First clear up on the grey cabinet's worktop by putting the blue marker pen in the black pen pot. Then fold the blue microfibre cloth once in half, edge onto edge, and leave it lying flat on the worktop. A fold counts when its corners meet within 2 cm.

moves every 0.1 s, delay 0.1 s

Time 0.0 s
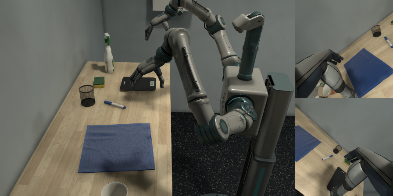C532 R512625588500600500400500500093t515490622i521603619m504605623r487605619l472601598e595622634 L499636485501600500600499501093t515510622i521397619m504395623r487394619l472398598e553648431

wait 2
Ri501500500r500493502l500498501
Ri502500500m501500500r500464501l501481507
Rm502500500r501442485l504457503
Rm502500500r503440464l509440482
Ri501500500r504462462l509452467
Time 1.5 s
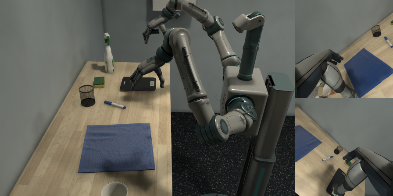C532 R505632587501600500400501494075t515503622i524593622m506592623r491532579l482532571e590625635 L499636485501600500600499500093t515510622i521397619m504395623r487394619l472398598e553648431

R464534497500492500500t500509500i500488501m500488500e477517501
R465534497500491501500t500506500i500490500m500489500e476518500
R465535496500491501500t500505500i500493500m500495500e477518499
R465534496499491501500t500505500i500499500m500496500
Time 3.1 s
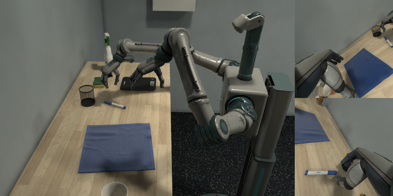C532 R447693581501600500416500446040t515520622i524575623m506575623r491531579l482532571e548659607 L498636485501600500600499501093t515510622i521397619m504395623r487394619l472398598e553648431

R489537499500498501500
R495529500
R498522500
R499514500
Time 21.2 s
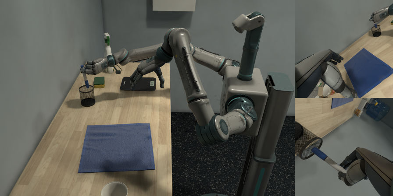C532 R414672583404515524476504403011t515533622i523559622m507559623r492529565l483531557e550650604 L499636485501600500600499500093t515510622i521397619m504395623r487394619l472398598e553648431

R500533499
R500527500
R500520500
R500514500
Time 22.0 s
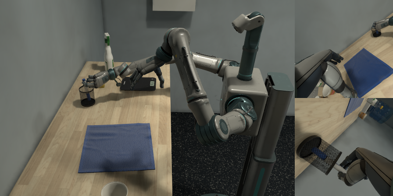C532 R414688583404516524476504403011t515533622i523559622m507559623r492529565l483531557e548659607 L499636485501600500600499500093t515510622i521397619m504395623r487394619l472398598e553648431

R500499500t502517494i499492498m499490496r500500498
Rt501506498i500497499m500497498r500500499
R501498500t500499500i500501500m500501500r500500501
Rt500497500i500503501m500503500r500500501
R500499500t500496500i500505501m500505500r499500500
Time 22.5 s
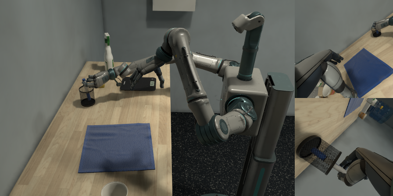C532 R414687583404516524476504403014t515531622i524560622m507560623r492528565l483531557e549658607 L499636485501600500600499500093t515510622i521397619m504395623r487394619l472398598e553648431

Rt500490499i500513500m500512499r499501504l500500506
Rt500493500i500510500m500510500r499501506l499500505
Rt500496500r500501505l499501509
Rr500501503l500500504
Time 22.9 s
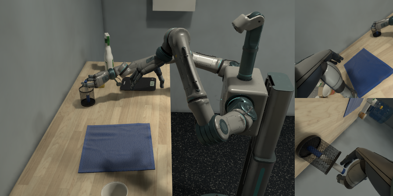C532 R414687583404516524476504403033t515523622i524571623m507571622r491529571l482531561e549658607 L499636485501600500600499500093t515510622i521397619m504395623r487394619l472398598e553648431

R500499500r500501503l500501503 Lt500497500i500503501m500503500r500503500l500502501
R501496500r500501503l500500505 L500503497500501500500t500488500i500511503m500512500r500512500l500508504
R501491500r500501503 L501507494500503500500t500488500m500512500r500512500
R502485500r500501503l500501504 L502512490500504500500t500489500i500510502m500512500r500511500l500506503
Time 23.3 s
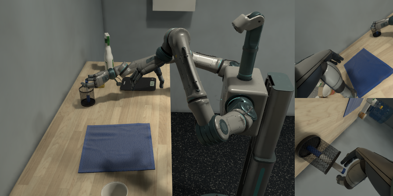C532 R414686583404516524476504403034t515523622i524572623m507572623r492530575l482531567e549657607 L499636485501600500600499499085t515503622i521403621m504402623r488402620l472403601e554650430

R503481499r500501502 L502515487500505500500t500488500i500508502m500512500r500511500l500506502
R503480500l500501502 L502517486500506500500t500489500i500518501m500512500r500511500l501507503
R503481500 L502518487500506500500t500491500m500512500r500511500l501507503
R508486500497502498500e507488510 L502518488500505500500t500494500i500510500m500512500r500511500l500506502
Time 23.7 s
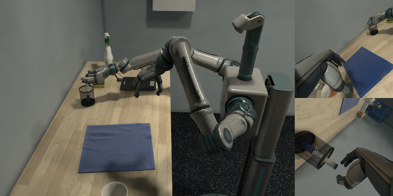C532 R415678583404516524476504403034t515523622i524572623m507572623r492532578l482532570e550651607 L500643479501600500600499491056t515489622i521419623m504417623r488416620l472411604e558657424

R515493500494505495500 L502518489500505500500t500496500i500506500m500505500r500506500l500509502
R521496500491508493500 L502519490500505501500t500495500m500505500r500506500l500510502
R525496498489509492500 L502519490500504501500t500493500l500508502
R527496498489510491500 L501519490501504500500t500501499i500502499l500505501
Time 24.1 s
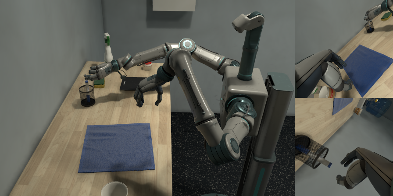C532 R422675583408526530468497405034t515523622i524572623m507572623r492532578l482532570e556649618 L500651475500600500599500484040t515483622i521428623m504426623r488425620l472422607e565662419

R527496500489510491500 L501520491500504500500t501490498i500508499m500505499
R526496500489510491500 L501520492500503500500t500499500i500500499m500501500
R526496499489510491500 L501520492500503500500t501488497i500505499m500503499
R526497497489510491500 L501520492500503500500t499500500i500495500m500498500
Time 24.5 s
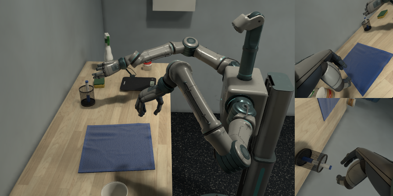C532 R434674583418543538453486413034t515523622i524572623m507572623r492532578l482532570e561650628 L501660471500600500598500479031t516477621i521432622m504430623r488427620l472425608e573666415

R526499495489510491500 L501520492500503500500t499501501i500496501
R526501492488510490500 L501521493
R526502488488511490500 L501521493500502500500
R527505484489511490500 L501521494500502500500
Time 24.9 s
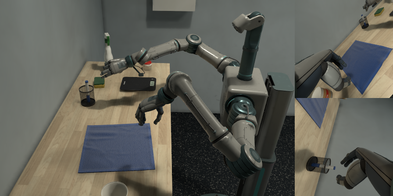C532 R446674580431561540438480424034t515523622i524572623m507572623r492532578l482532570e565646630 L501669468500600500597500475034t515477622i521428623m504428623r488427620l472426608e581668413

R527506480489510491500 L501521494500502500500
R526508477489510491500e500494496 L500521494500502500500
R526509474488510490500e497495493 L500521494
R527512471488510490500e496493491 L501522495500502500500
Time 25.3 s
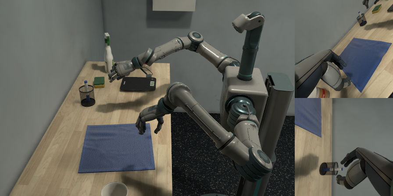C532 R458678571447575538424477439034t515523622i524572623m507572623r492532578l482532570e565644629 L502678465500600500596500472034t515477622i521428623m504428623r488427620l472426608e588669411

R527512470489510491500e495492488 L501521495
R527512469489511491500e495492487 L501521495500501500500
R527511469489511491500e495492486 L500521494500501500500
R527512470489510490500 L500521494501502500500
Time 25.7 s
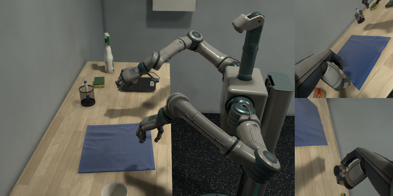C532 R471683558463587531413479455034t515523622i524572623m507572623r492532578l482532570e563640623 L502687463500600500595500470034t515477622i521428623m504428623r488427620l472426608e594670411

R527512470488510490500 L501521495
R527512470488510491500 L501521495500502501500
R527513470489510491500e494494485 L501521495
R527515470489510491500e494496485 L501521495500501500500
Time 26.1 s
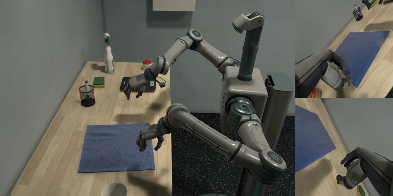C532 R483689545479596520405485472034t515523622i524572623m507572623r492532578l482532570e561637617 L502696461499600501594501467034t515477622i521428623m504428623r488427620l472426608e599670411

R526518470489510491500e494497485 L500521496500501500500
R525524472489510491500e493500486 L500521496500501500500
R523531475490509492500e491504487 L500521497500501500500
R517535482493506494500e491508490 L500519498
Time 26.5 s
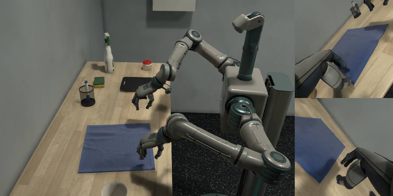C532 R495698531494600506401495489034t515523622i524572623m507572623r492532578l482532570e558637611 L503705459499600501594501466034t515477622i521428623m504428623r488427620l472426608e602671411

R509534490496503496500e492510493 L500517498
R504528496498502498500e493510496 L500513499
R501521499 L500509500500501500500
R500513500 L501505500
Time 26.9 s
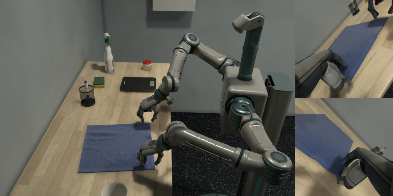C532 R499711527499600500400499494034t515523622i524572623m507572623r492532578l482532570e555641609 L503712458499600501594501465034t515477622i521428623m504428623r488427620l472426608e603671411

R500504500 L500502500
hold
hold
hold
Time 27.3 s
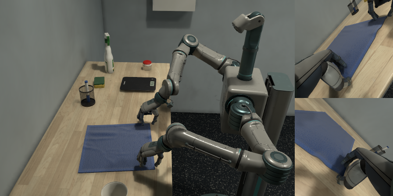C532 R499713527499600500400499494034t515523622i524572623m507572623r492532578l482532570e555641608 L503713458499600501594501465034t515477622i521428623m504428623r488427620l472426608e603671411

hold
hold
hold
hold
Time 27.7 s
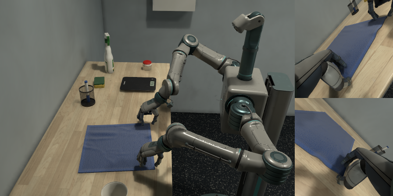C532 R499713527499600500400499494034t515523622i524572623m507572623r492532578l482532570e555641608 L503713458499600501594501465034t515477622i521428623m504428623r488427620l472426608e603671411

hold
hold
hold
hold
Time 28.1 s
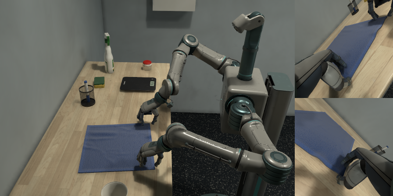C532 R499713527499600500400499494034t515523622i524572623m507572623r492532578l482532570e555641608 L503713458499600501594501465034t515477622i521428623m504428623r488427620l472426608e603671411

hold
hold
R500501500 L502502500
R500503500500499500500 L504506500500499500500
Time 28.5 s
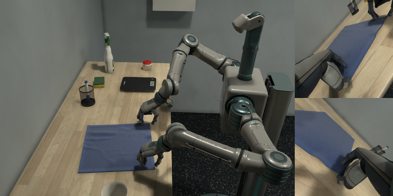C532 R499713527499600500400499494034t515523622i524572623m507572623r492532578l482532570e555641608 L503713458499600501594501465034t515477622i521428623m504428623r488427620l472426608e604671411

R500505500 L503507500
R500506500 L501506500
R500506500 L500506500
R500506500 L500506500
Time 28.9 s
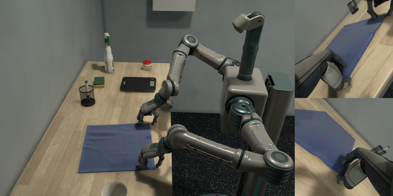C532 R499715527499600500400499493034t515523622i524572623m507572623r492532578l482532570e554642608 L504716458499600501594501466034t515477622i521428623m504428623r488427620l472426608e605671411

R500506500 L501507500
R500507500 Lm500499501
R499506500 L500505500
R499505500m499499500 Lt501501500
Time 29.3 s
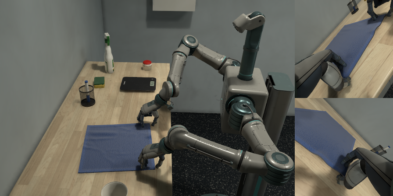C532 R499716527498600500400498493035t515523622i524572623m507573623r492532578l482532570e554642608 L504716459498600501594502466033t514476622i521427623m504428623r488427620l472426608e605672411

L499504500
R500504500t500501500m499500501 Lt501501500i500501499
Rm500500501 Lt501501500
hold
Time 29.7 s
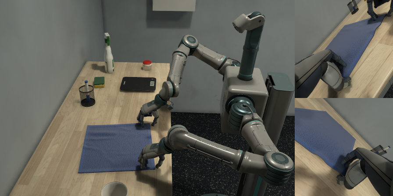C532 R499716527498600500400498493034t515523622i523572623m506572623r492532578l482532570e554642608 L504716459498600501594502466034t515477622i521428623m504429623r488427620l472426608e605672411

hold
Lt500498500i500499500m500501500r500505500l500505500e499508501
Rt500505500i500496500m500495500 Lt501491498i500502500m500502499
R498504500 L498504500t502480494i499509499m500506498
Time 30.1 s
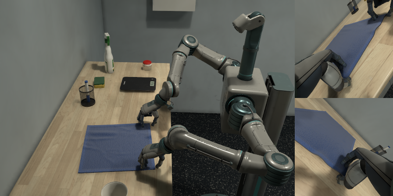C532 R499716527498600500400498493033t515523622i524572623m506572623r492532578l482532570e554642608 L504716459498600501594502466033t515476622i521428622m504429623r488430620l473428608e605674411

R497504500t500505500m500495500 L497503500t503469487i499516497m500509497
R497503500t500504500i500496500m500495500 L497503501t503472487i499517496m500510498r500502500l500501500
R497503500t500504500i500496500m500496500 L497502501t502483492i500514497m500508499r500503500l500503500
R496503500t500504500m500496500 L496502501t501491496i500512497m500507499r500505500l500505500
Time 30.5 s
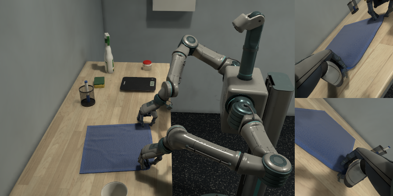C532 R498716527498600500400498493022t515529622i524567623m506565623r492532578l482532570e554642608 L503716459499600501594501466000t517449612i520439621m504438620r488433620l473431608e603674411

R496503500t500504500i500496500m500496500 L496502501t501490496i500513496m501507499r500505500l500506500
R496503500t500504500i500497500m500496501 L496503501t502488495i500514496m501507499r500505500l500505500
R496503500t500504500i500497500m500497501 L496503501t502488494i500515496r500504500l500504500
R497503500t500504500i500497500m500496501 L496503501t502487493i499516495m500506498r500503500l500503500
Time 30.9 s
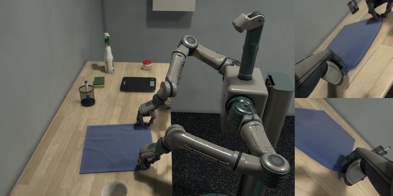C532 R497716527498600500400498493011t515534622i523561623m506560623r492532578l482532570e554642607 L501716459499600501594502466000t518448614i521439622m505443620r488440620l473438608e601675411

R497503500t500504500i500496499m500496500 L496503501t501486493i499517495m500507498r500503500l500504500
R497503500t500505500i500496499m500495500 L496503501t502485492
R497504500t500505500m500495500 Li499518494m500507497r500502500
R497503500t500507499i501500500m500495500 L497503500t502483490i498519493m500508497r500502500l500502500
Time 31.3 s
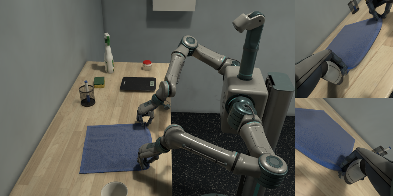C532 R495716527499600500400499493005t515536623i523557622m506555623r492532578l482532570e553642607 L500716460499600501594501466000t518449615i522440622m505445621r488443619l473442608e600675411

Rt500502499i500499500m500500499 Lr500503500l500503500
R498504500i500498499m500500499 L497503500
Ri500496499 L498503500
hold
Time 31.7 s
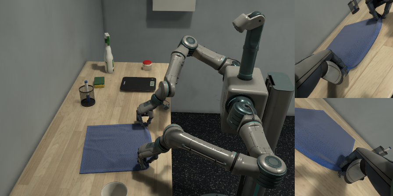C532 R495716527499600500400499493005t516535623i524557621m506554623r492532578l482532570e553643607 L500716460499600501594501466000t517449615i520440622m504446621r488446619l473444607e599676411

Ri500503501
Ri499496499
hold
hold
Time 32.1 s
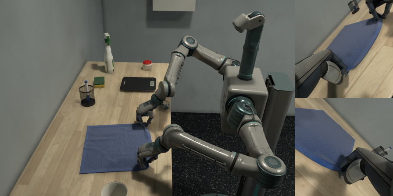C532 R495716527499600500400499493004t516535623i524555621m506554622r492532578l482532570e553643607 L500716460499600501594501466000t517448615i520440622m504446621r488447619l473445607e599676411

Ri500495498 Le498509501
hold
Ri500495498
R499503500t500509497i498497499m500498499
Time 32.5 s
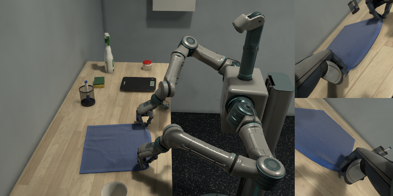C532 R495716527499600500400499493003t516535623i525552620m506554622r492532578l482532570e553643607 L500716460499600501594501465000t517448615i520440622m504446621r488447619l473445607e599678411

Rt502524490i497492497m499491496r500499496l501500497
Rt504535482i495486494m498484492l502499496
Rt505537478i495483492m498482490r500499496
Rr500499496l502499496
Rr500499496l502499496
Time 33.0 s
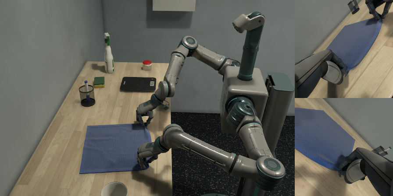C532 R495716527499600500400499493000t516538622i524552620m507553622r492531574l483531566e553643607 L500716460499600501594501465000t517448615i520440622m504446621r488447619l473445607e599678411

Ri495482492r500499496l501499496
R500502500r500499496l501499496 L499502500499502500500
R502499500500501500500m498482490r500499496 L499499500499504500500
R504495501500502500500t505536479r500499496l501500497 L500495501500508499500
